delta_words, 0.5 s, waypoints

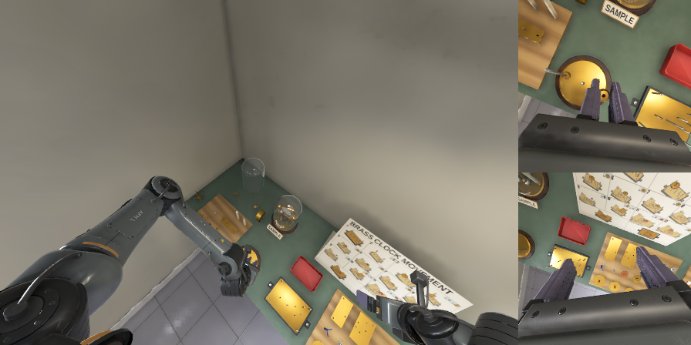R 341 619 -5, 6 97 25, 97 0 -22, 94. L -30 827 128, 23 88 41, 88 -1 -47, 18. Base. Camera 966, 0 81 59, 100 0 0

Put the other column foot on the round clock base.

R right 0 L down 46 close 18
